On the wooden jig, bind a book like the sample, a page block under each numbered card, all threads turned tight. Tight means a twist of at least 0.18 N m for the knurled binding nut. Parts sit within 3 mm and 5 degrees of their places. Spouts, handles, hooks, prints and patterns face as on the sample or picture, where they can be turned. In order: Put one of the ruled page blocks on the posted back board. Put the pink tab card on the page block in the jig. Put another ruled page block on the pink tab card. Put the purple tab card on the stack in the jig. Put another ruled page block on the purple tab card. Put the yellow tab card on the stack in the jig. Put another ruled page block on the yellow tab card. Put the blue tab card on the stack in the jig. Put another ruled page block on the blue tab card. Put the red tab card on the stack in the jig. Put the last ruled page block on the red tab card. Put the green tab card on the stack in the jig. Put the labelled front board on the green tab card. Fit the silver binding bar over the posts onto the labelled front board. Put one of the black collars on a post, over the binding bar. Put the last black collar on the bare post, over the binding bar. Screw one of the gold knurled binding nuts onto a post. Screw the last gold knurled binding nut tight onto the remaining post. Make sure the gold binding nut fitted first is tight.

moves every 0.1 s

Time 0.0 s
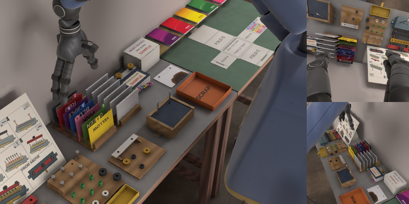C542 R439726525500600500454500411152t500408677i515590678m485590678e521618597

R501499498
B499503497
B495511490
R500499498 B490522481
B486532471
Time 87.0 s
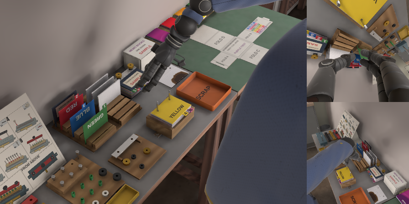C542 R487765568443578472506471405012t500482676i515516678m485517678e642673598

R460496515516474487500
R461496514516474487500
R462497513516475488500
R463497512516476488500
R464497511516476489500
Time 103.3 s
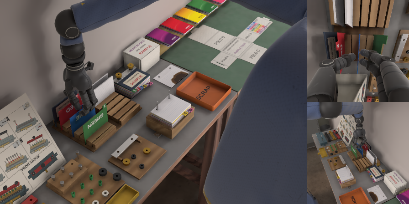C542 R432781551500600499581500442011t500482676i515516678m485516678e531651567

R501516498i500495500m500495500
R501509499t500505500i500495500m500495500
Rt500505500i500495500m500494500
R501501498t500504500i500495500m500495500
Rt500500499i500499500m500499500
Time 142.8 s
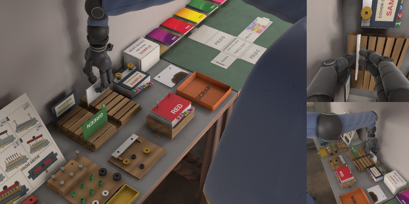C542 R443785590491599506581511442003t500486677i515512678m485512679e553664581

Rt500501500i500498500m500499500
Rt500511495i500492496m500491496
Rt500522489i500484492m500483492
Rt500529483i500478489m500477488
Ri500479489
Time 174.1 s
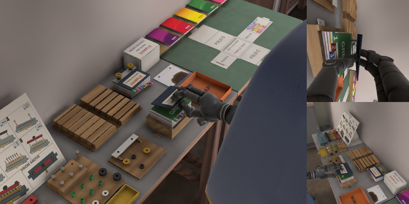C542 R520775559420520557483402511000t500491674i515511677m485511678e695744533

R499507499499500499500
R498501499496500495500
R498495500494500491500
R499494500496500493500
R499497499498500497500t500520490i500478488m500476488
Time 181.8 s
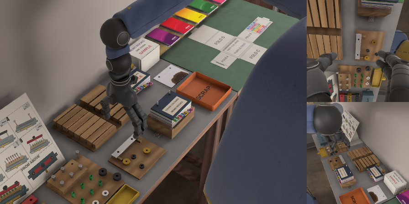C542 R472775526500600500582500442115t500428677i515565678m485565678e555654584

R500510498t500507500i500489500m500489500e496498498
R500509499t500508500i500489500m500489500e498501499
R500509498t500509500i500489500m500489500e499507499
R500509499t500509499i500488495m500488495
R500509499t500509499i500488490m500488490
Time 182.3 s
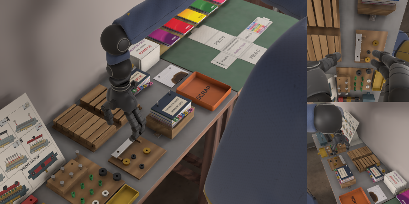C542 R472780526500600500582500442085t500441677i515548677m485547677e554654583

R501510499t500509500i500487484m500487484
R500509498t500509499i500489487m500489487
R500510498t500512492i500490492m500490492
R500510498t500512487i500497497m500497497
R500509499t500512484i500496499m500496499
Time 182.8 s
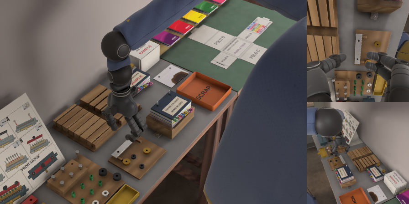C542 R472786526500600500582500442050t500458669i515530660m485530660e554658582

R500509499t500511490i500497500m500497500
R500509499t500509495i500497500
R500509498t500503501i500499500m500499500
R500509498t500499502i500496498m500496498
R500510498t500495501i500499500m500499500
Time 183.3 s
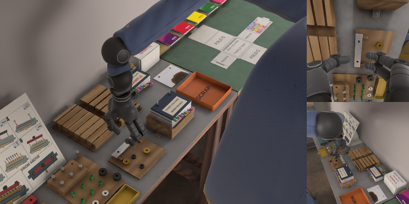C542 R472791526500600500582500442036t500468660i515527660m485527660e553662582

R500510499t500504498
R500509499t500504498
R499507499m500501500
R500505499
R500503499t500501500
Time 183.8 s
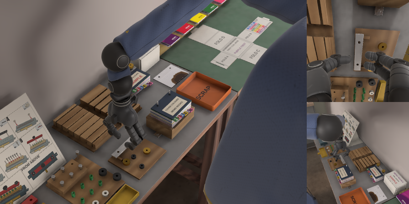C542 R472796526500600500582500442033t500471659i515527660m485527660e553665581

hold
R500500499
hold
hold
R500499498
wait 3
R500502499
R500505499
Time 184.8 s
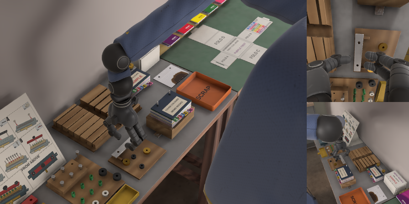C542 R472797526500600500582500442033t500471659i515527660m485527660e553666581

R501509498
R500512498t500504500i500496500m500496500
R500511499t500505500i500495500m500495500
R499507499501500501500i500495500m500495500
R500503499t500503500i500495500m500495500
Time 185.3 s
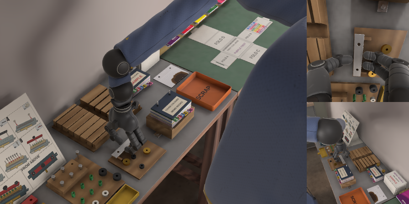C542 R472802526500600500582500442024t500476659i515522660m485523660e553670580

Rt500503500i500495500m500495500
Rt500503500i500495500m500495500
Rt500503500i500495500m500495500
Rt500500499i500499500m500499500
Rt500502498i500498499m500499499
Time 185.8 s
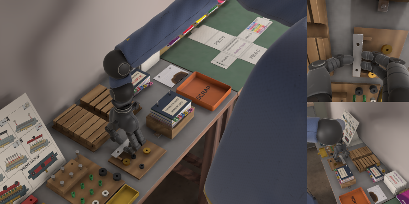C542 R472803526499600500582501442018t500478659i515518661m485518660e553670580

Ri500498498
Rt500504499i500497499m500497499
Ri500497499
hold
R500498499
R500497499e498496500
R500493499
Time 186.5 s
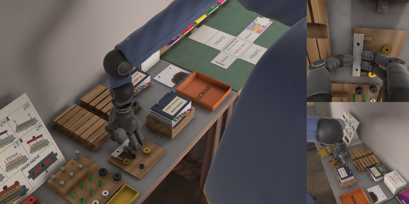C542 R472802526499600500582501442016t500479659i515517660m485517660e553669580

R500488499t500504498i500496499m500497499
R500480499
R500472498t500505497i500495498m500496498
R500463499
R501454501t500507497i500494497m500495498
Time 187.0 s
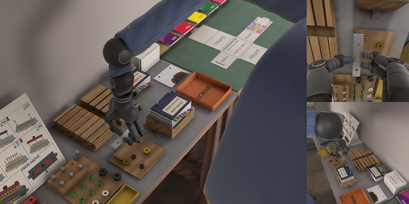C542 R473789526499600500582501442016t500479659i515517661m485517660e554662582

R507454506
R515460514
R525473523e530479516
R533484531e538486518
R538493536e545492519
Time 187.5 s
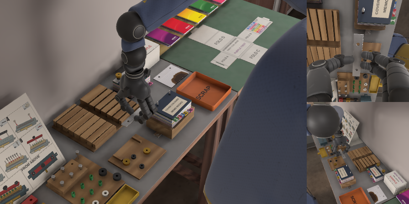C542 R484774538499600501582501442015t500479659i515517661m485517660e567649590

R540498538e549495519
R541499539e551496518
R541499538e551496515
R538498536
R535503531500500499500
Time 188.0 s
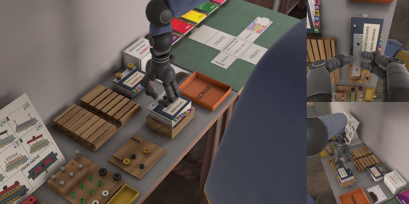C542 R505774558499600500582501442015t500479659i515517661m485517660e593646598

R526503524
R516503515
R508503507
R503501503
R501499500
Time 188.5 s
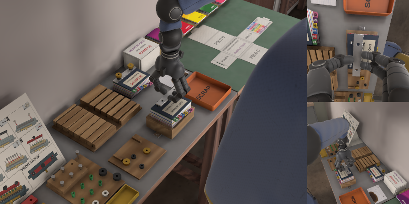C542 R511776565500600500582500442015t500479659i515517661m485517660e603647600

hold
hold
hold
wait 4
R499499499
R497499500
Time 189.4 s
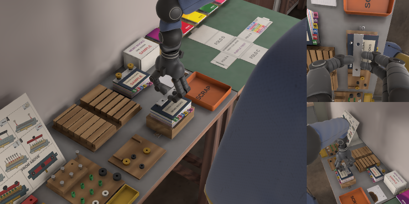C542 R511776565500600500582500442015t500479659i515517661m485517660e603647600

R496499501
R496499501500500501500
R496499501
R496499502
R496499501
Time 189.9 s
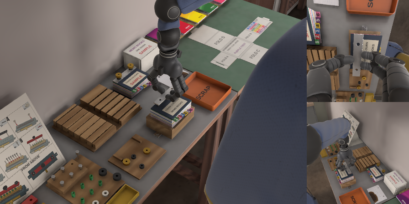C542 R509776566499600500582501442015t500479659i515517661m485517660e602647600

R496500501
R495500501
R495500501
R497501501500500501500
R499502500
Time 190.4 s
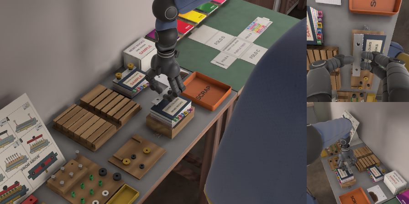C542 R507777567498600500582501442015t500479659i515517661m485517660e601648600

R500502499
R499503499
R499504499e497501501
R500504499
R500503498
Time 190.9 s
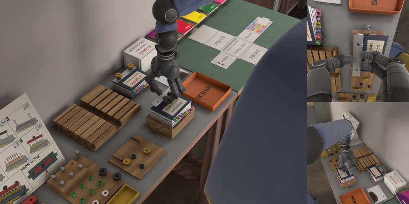C542 R507779567498600500582501442015t500479659i515517661m485517660e601648600

R500504498
R500505499
R500505499
R500504498
R500503498
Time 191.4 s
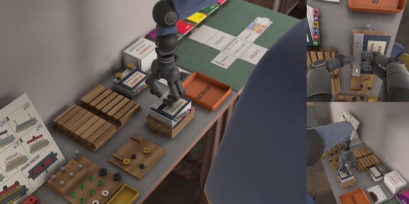C542 R507782567498600500582501442015t500479659i515517661m485517660e600651600

R500503498
R500504499
R500503499
hold
R500499499
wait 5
R500499498t500504498i500497499m500497499
Rt500501500i500499500m500499500
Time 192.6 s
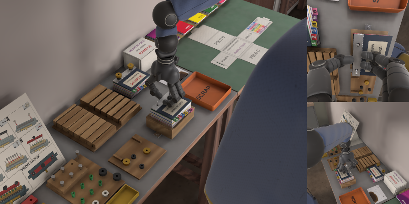C542 R507784567498600500582501442016t500479659i515517661m485517660e600652600

Rt500498500i500502500m500502500
Rt500497500i500503500m500503500
Rt500495500i500505500m500505500
Rt500495500i500507500m500507500
Rt500498500m500505500
Rt500500499
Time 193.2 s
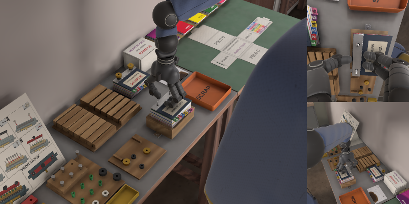C542 R507784567498600500582501442028t500473659i515524661m485524660e600652600

hold
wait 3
R500493499t500502499i500499499m500499499
R500487499t500504499i500497499m500497499
R499479498t500502500i500499500m500499500
R499475496500499500500t500502499i500498499m500498499
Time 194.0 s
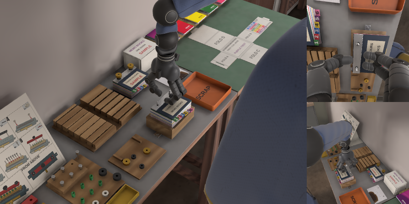C542 R507780567498600500582501442024t500477658i515523660m485523660e601649600

R497478490500498499500t500504499i500496499m500496499
R494485480500495499500t500505498i500496498m500496498
R489492464500492499500t500500502i500499501m500499501
R485497452500489500500t500499501i500500501m500500501e469501495
R483499442500485500500t500497501i500501501m500501501e461501492
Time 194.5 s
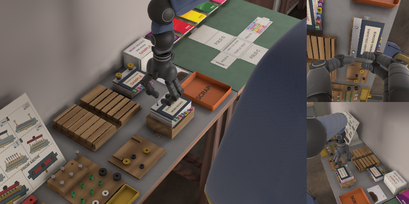C542 R503773554499600500588501452019t500479658i515521660m485520660e593646598

R482499438500483500500e456502489
R482499436500481499500
R482499436500481499500
R481499437500481500500
R482500438500482500500
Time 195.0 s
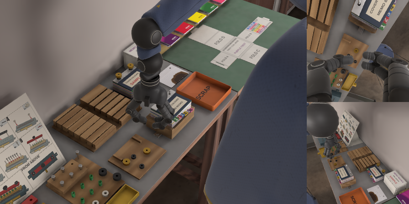C542 R494773522499600500598501482021t500477658i515521660m485520660e567647590

R484505445500482500500e455508478
R487513456500483500500e462510480
R492527471499485500500e476518486
R497540484499488500500
R499542494500492500500
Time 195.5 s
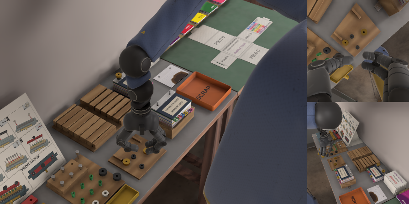C542 R489784503500600500599500511021t500477658i515521660m485520660e549654580

R500542498500495500500
R500530499
R501518499
R500507498
hold
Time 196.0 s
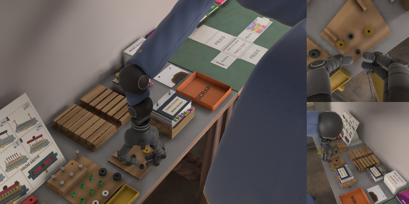C542 R489798502500600500599500515021t500477658i515521660m485520660e548665578

R500499499
hold
hold
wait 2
R499501499
R499503499
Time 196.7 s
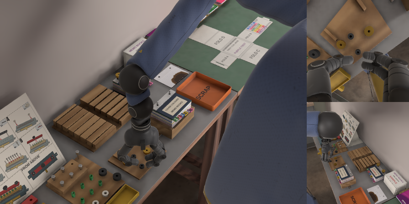C542 R489798502500600500599500515021t500477658i515521660m485520660e548665578

R499506500500499500500
R500509500
R500511500
R500511499t500505500i500496500m500496500
R500508499i500495500m500495500
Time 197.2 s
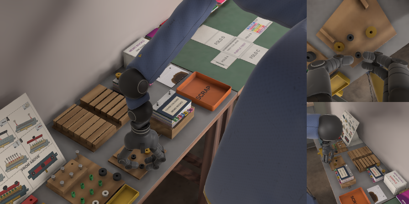C542 R488803503500600500599500516021t500477658i515521660m485520660e548669578

R500505498
Rt500503501i500495500m500495500
Ri500495500m500495500
Rt500503500i500495500m500495500
Rt500498500i500501500m500495500
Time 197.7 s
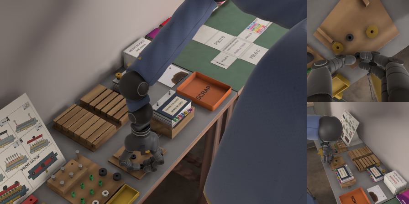C542 R488805503500600500599500516008t500483659i515514661m485512660e548670577

Rm500495500
Rt500502499i500498499m500500499
Rt500506497i500495498m500499498
Rt500509496i500492497m500497498
Rt500502499i500498499m500500501
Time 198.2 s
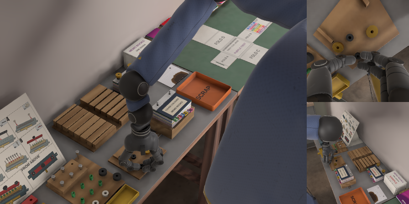C542 R488805503500600500599500516006t500483659i515515661m485508658e548670577

Rt500504498i500495498m500499500
Rt500507496i500493496m500497499
Rt500508495i500492495m500496497
Rt500509495i500491495m500496498
Ri500490495m500497499
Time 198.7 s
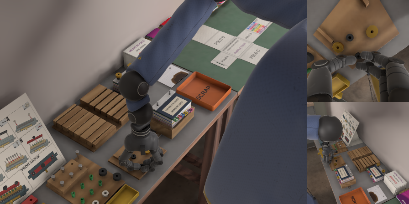C542 R488805503500600500599500516003t500484658i515516661m485504657e548670577

Rt500508496
hold
R500500499
hold
hold
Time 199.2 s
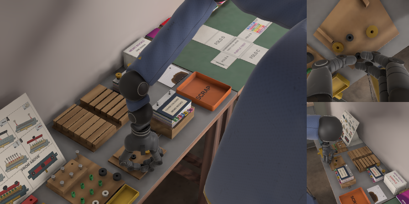C542 R488805503500600500599500516002t500485659i515516661m485503656e548670577

R500498499
R500496499
R500492499t500509495i500488494m500499500
R500486499
R500478499
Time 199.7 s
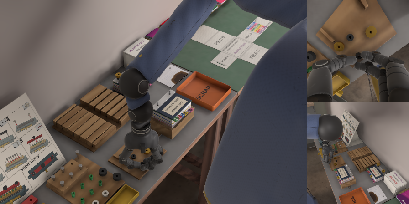C542 R488802503500600500599500516001t500485659i515516661m485502656e548668578

R500471499e502480504
R500461500e502471505
R500454502e504466506
R503454508
R507459517
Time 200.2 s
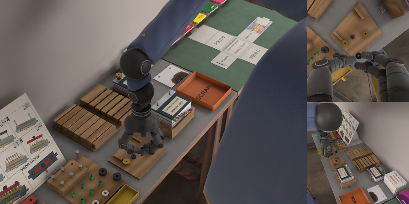C542 R489782505499600500599501516001t500485659i515516661m485502656e551653581

R511470529
R515481539
R518491546
R520497549e546491520
R520499550e546493518
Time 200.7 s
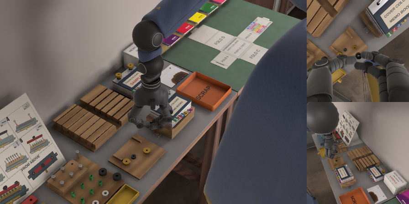C542 R497774525500600499599500516001t500485659i515516661m485502656e570644591

R520499550e544493515
R520499550t500508496i500487493
R520499550
R520499551501501500500
R520500549
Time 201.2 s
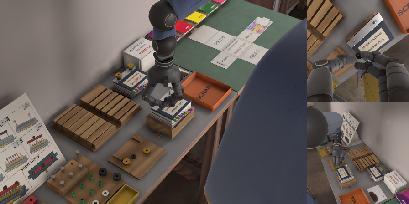C542 R507774553500600500599500516001t500485659i515516661m485502656e593641598

R517501543e533498506
R514502536e525497504
R509503524
R506503514500500500500
R503502505
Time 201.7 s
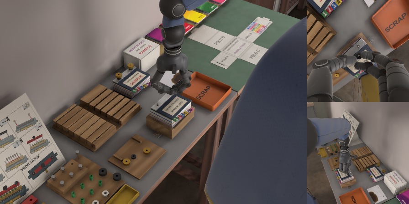C542 R514776569500600499599500515001t500485659i515516661m485502656e604640600

R501499502
hold
hold
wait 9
R499498500
R498498501
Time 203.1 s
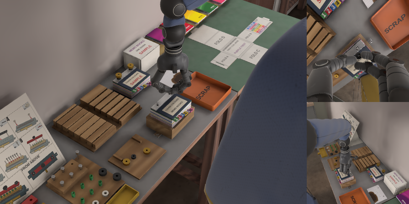C542 R514776571500600499599500515001t500485659i515516661m485502656e605640600

R498499502
R498500502
R498500502
R498500502
R498500503
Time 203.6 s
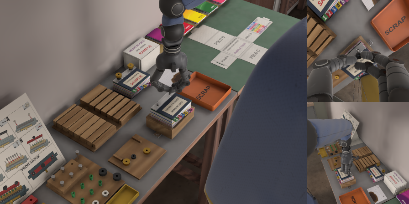C542 R513776572500600499599500515001t500485659i515516661m485502656e605641600

R498500503
R498501502
R499503500
R500503499
hold
